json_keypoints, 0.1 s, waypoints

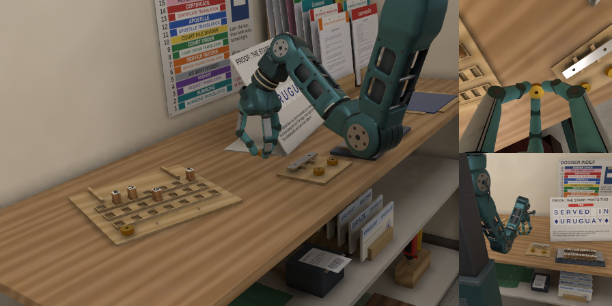R 462 -55 82, 1 1 -100, -93 -36 -1, 22, tips 0 -17 152, 18 10 152, -17 10 152. Base. Camera -237 947 519, 59 -74 -34, -80 -60 -8
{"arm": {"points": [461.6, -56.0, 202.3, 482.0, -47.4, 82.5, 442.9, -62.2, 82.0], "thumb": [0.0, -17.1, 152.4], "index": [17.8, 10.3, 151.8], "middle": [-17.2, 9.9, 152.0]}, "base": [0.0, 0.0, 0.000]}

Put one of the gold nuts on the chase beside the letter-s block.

{"arm": {"points": [438.9, -155.7, 203.8, 453.7, -153.7, 83.9, 426.2, -158.7, 83.7], "thumb": [0.0, -7.1, 147.9], "index": [5.7, 3.8, 146.3], "middle": [-5.3, 2.6, 145.7]}, "base": [0.4, 0.1, 0.001]}
